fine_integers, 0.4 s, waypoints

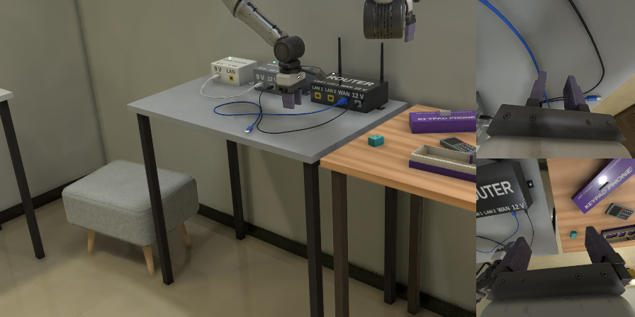R 275 -115 268, 0 0 -100, 0 -100 0, 94. L 105 143 65, 0 0 -100, -99 -13 0, 32. Base. Camera -1382 -1096 741, 64 65 -40, 68 -73 -8
27480,-11527,26807,-31411,-1,-4,9400,10464,14259,6457,23556,-20698,9,3201,0,0,0

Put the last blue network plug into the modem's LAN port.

27460,-11545,26788,-31416,0,0,9400,4286,17800,6195,16720,-26562,28,3201,3,1,-6
